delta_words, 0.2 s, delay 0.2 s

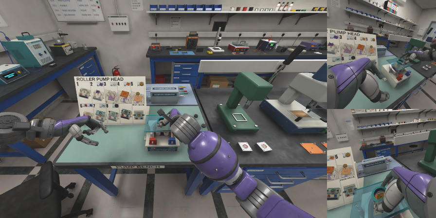R -3 395 363, -56 77 32, 50 0 87, 29, tips 15 16 124, 15 76 125, 6 45 63, -11 43 56. L -247 361 248, 68 71 -18, -25 0 -97, 26, tips 15 -19 125, 15 -75 125, 6 -43 74, -10 -41 66. Base. Head 0 41. Camera 546, 0 66 75, 100 0 0

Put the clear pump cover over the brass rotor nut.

R right 2 down 4 near 1 tipnear 1 cw 1 tipleft 1 close 15t501512498i501488498m500500500r500500500 L right 0 open 1t500500500i499499500m500500500r500500500 B500500500
